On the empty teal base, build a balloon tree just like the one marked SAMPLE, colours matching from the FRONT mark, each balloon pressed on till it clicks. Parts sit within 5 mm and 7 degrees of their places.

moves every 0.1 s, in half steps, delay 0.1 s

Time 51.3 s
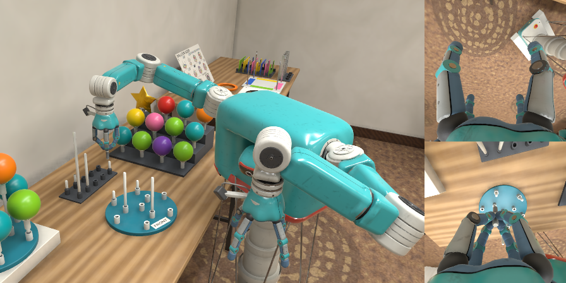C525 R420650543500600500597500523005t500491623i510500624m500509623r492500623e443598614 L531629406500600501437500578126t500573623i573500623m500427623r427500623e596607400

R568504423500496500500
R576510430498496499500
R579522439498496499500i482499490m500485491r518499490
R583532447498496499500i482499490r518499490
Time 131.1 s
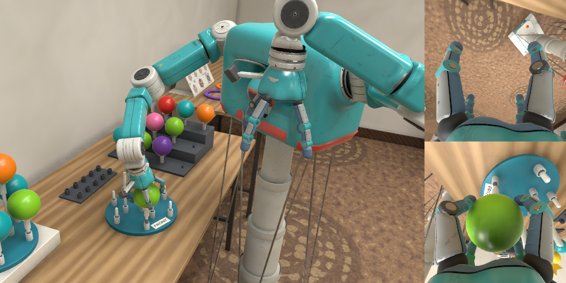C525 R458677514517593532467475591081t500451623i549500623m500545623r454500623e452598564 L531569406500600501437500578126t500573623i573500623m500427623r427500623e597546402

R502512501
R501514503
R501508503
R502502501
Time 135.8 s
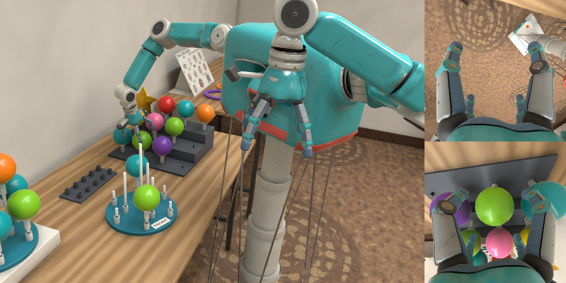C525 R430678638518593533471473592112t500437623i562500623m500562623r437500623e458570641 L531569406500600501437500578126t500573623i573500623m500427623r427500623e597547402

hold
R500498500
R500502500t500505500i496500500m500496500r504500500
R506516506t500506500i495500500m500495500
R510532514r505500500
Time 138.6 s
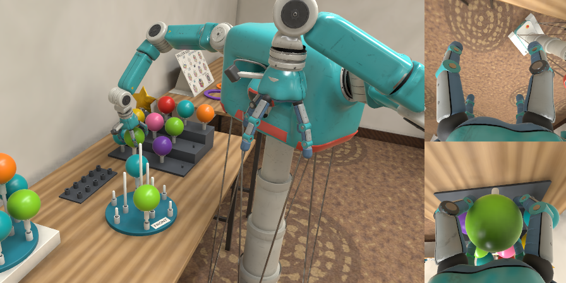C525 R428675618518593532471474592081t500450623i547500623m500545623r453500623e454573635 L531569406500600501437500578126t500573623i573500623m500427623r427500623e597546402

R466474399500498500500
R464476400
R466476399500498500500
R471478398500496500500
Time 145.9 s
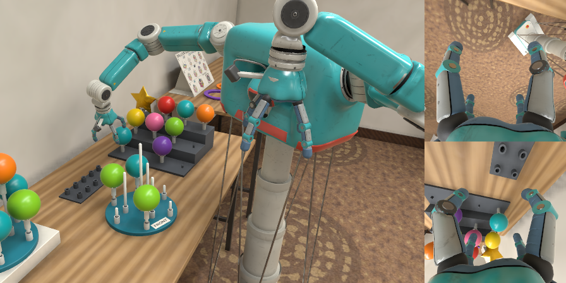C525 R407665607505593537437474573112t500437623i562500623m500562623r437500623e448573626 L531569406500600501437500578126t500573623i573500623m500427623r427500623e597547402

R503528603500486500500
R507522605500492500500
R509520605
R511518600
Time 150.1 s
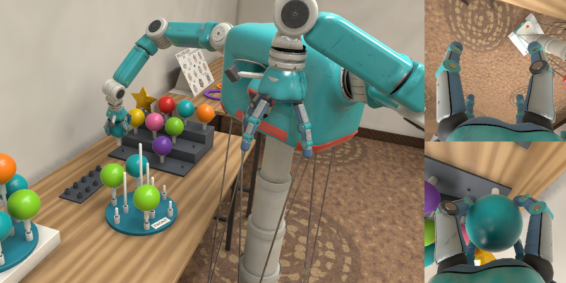C525 R410669626496592539430470564081t500451623i547500623m500545623r453500623e454568636 L531569406500600501437500578126t500573623i573500623m500427623r427500623e597547402

R508462401501500509500
R508464403499500508500
R506466402497498508500
R504466401496498505500i478499497r522499497
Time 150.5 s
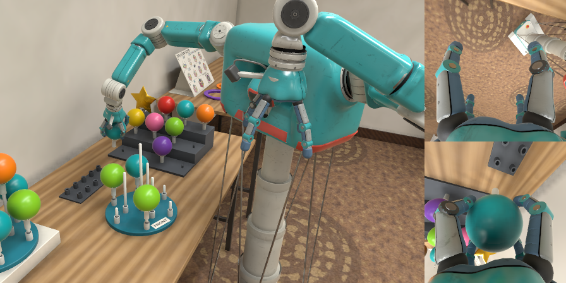C525 R412661605489591539432464564081t500451623i547500623m500545623r453500623e450568631 L531569406500600501437500578126t500573623i573500623m500427623r427500623e597547402

R506464402497500503500i478499497r522499497
R504464400497500503500i478499497r522499497
R503466399496498501500i478499497m499480497r522498497
R502468401497498497500i478498497m499480497r522498497
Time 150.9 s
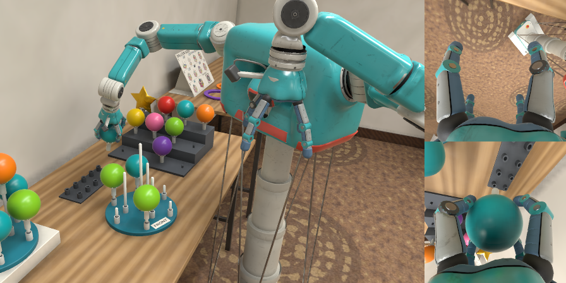C525 R412653579485592536432464564081t500451623i547500623m500545623r453500623e444571618 L531569406500600501437500578126t500573623i573500623m500427623r427500623e597547402

R501468403498498495500i478498497m499480497r522498497
R500470400498498493500i478498497m499480497r522498497
R503472399498498493500i478498497m499480497r522498497
R507480398501500492500i478498497m499480497r522498497
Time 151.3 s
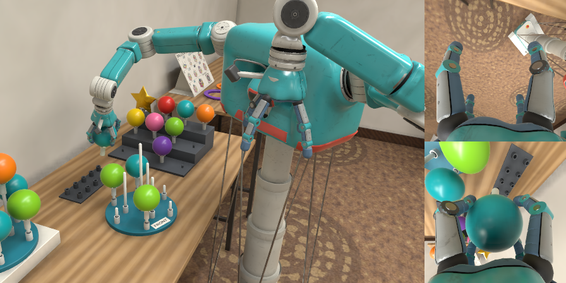C525 R412647557489593535430468564081t500451623i547500623m500545623r453500623e440574601 L531569406500600501437500578126t500573623i573500623m500427623r427500623e597547402

R513490400502500490500i478498497m499480497r522498497
R528506404502498490500i478498497m499480497r522498497
R541522411503498492500i478498497m499480497r522498497
R553540424502498494500i478498497m499480497r522498497
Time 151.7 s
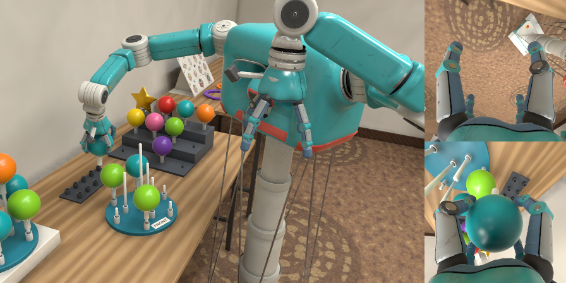C525 R415646538495593536428472563081t500451623i547500623m500545623r453500623e439577586 L531569406500600501437500578126t500573623i573500623m500427623r427500623e597547402

R557552436501498496500i478498497m499480497r522498497
R554562449i478498497m499480497r522497497
R548566462500500500500i478497497m499480497r522497497
R532560477i478497497m499480497r522497497
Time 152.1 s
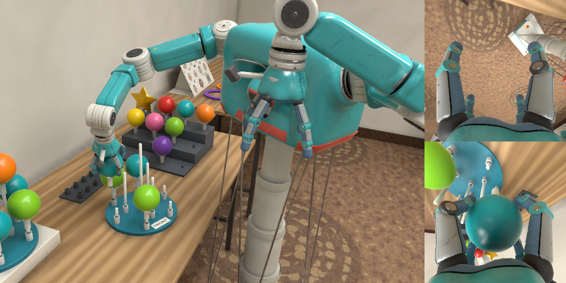C525 R428660522498593537426473562081t500451623i547500623m500545623r453500623e445588568 L531569406500600501437500578126t500573623i573500623m500427623r427500623e597547402

R514546490i478497497m499480497r522497497
R504524499i478497497m499480497r522497497
Ri478497497m499480497r522497497
Ri478497497m499480497r522497497
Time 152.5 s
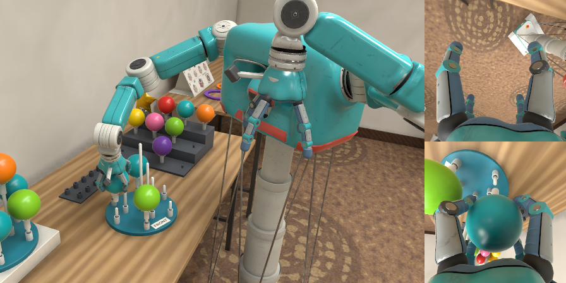C525 R431668520498593537426473562081t500451623i547500623m500545623r453500623e448591565 L531569406500600501437500578126t500573623i573500623m500427623r427500623e597547402

Ri478497497m499480497r522497497
Ri478497497m499480497r522497497
Ri478497497m499480497r522497497
Ri479497497m499480497r522497497
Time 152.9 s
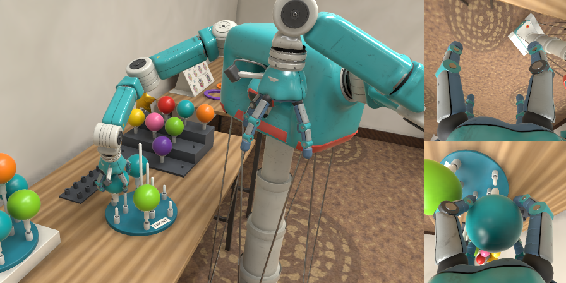C525 R431668520498593537426473562081t500451623i547500623m500545623r453500623e448591565 L531569406500600501437500578126t500573623i573500623m500427623r427500623e597547402

R501496503i479497497m499480497r522497497
Ri479497497m499480497r522496497
Ri479497497m499481497r522496497
Ri479496497m498481497r522496497
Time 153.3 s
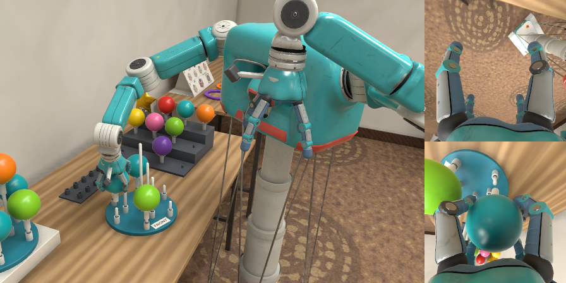C525 R431668520498593537426473562081t500451623i547500623m500545623r453500623e447591565 L531569406500600501437500578126t500573623i573500623m500427623r427500623e597547402

Ri479496497m498481497r522496497
R502508501501500498500i479496497m498481497r522496497
R501524503501500496500i479496497m498481497r522496497
R501532503i479496497m498481497r522496497
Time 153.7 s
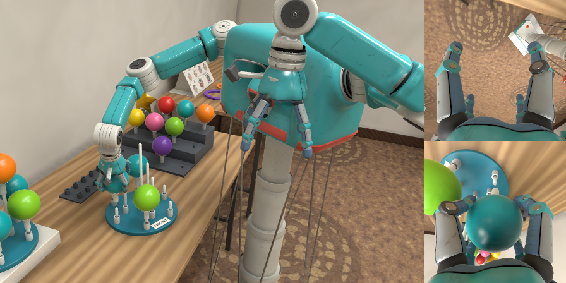C525 R431670520499593538426474562081t500451623i547500623m500545623r453500623e449592564 L531569406500600501437500578126t500573623i573500623m500427623r427500623e597547402

R499526502501500498500i479496497m498481497r522496497
R502520501i479496497m498481497r522496497
R502518501i479496497m498481497r522496497
R502518501i479496497m498481497r522496497
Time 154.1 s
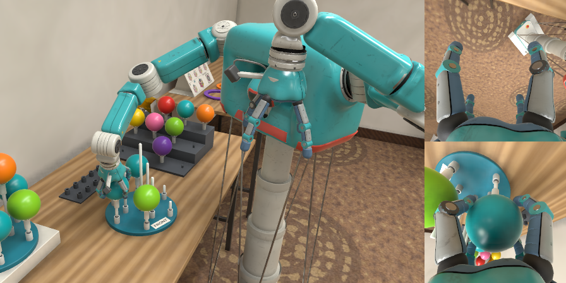C525 R431675520500592538425475562081t500451623i547500623m500545623r453500623e450595562 L531569406500600501437500578126t500573623i573500623m500427623r427500623e597547402

R501518503i479496497m498481497r522496497
R499514502i479496497m498481497r522496497
R502510501i479496497m498481497r522496496
R502506501t500515498i479496497m498481497r522496496
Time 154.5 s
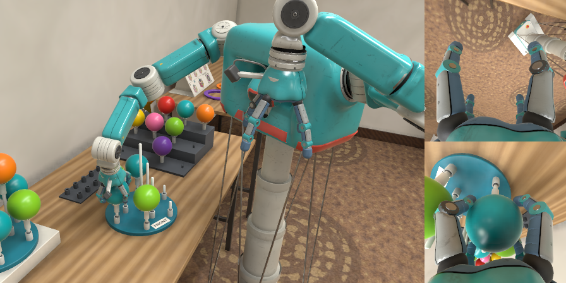C525 R431679520500592538425475562081t500451623i547500623m500545623r453500623e452597560 L531569406500600501437500578126t500573623i573500623m500427623r427500623e597547402

R501504503i479496497m498481497r522496496
R501498503i479496497m498481497r522496496
R503490503t500515499i479496497m498481497r522496497
R503484503i479496497m498481497r522496496
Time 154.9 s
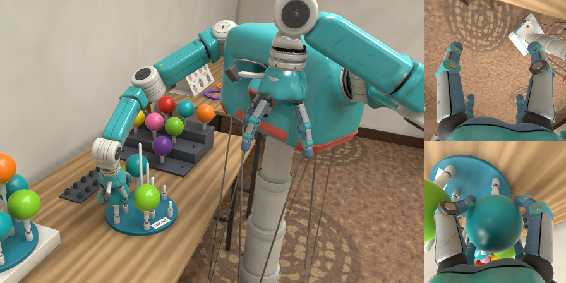C525 R431680520500593538425475562081t500451623i547500623m500545623r453500623e452597561 L531569406500600501437500578126t500573623i573500623m500427623r427500623e597547402

R501482503i479496497m498481497r522496496
R501484503i479496497m498482497r522496496
Ri479496497m498482497r522496496
Ri479496497m498482497r522496496
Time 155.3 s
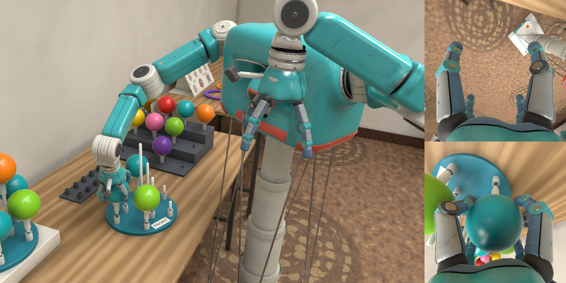C525 R431677520500593538425475562081t500451623i547500623m500545623r453500623e451596562 L531569406500600501437500578126t500573623i573500623m500427623r427500623e597547402

Ri479496497m498482497r522496496
Ri479496497m498482497r522496496
R502502501i479496497m498482497r522495496
R502508501i479495497m498482497r522495496
R503512503i479495497m498482497r522495496
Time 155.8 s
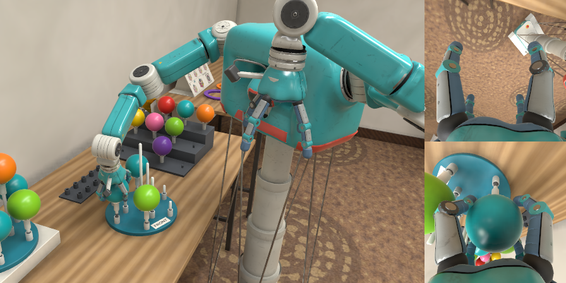C525 R431678520500593538426475562081t500451623i547500623m500545623r453500623e451596561 L531569406500600501437500578126t500573623i573500623m500427623r427500623e597547402

R503510503i479495497m498482497r522495496
R502506501i479495497m498482497r522495496
R502502501i479495497m498482497r522495496
Rt500516498i479495497m498482497r523495496
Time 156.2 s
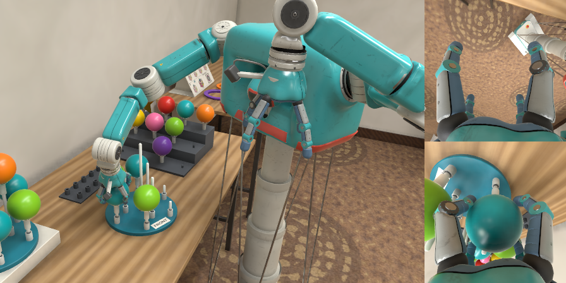C525 R431680520500593538425475562081t500451623i547500623m500545623r453500623e453597560 L531569406500600501437500578126t500573623i573500623m500427623r427500623e597547402

Ri479495497m498482497r523495496
Ri479495497m498482497r522495496
Rt500508500i489498499m499491499r512497499
R501498503t500499500i500500501m500499500r500500501
R501496503t500498500i501500500m500501500r499500500
Rt500497500i503500500m500502500r498500500
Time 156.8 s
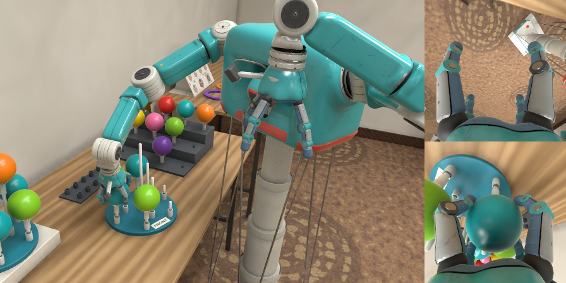C525 R431680520500593538425475562084t500449623i549500623m500547623r451500623e452597560 L531569406500600501437500578126t500573623i573500623m500427623r427500623e597547402

R502496501t500497500i503500500m500504500r497500500
R503494499t500493500i508500500m500510500r492500500
R503488497499500502500t500489500i513500500m500515500r487500500
R502478494499500504500t500491500i511500500
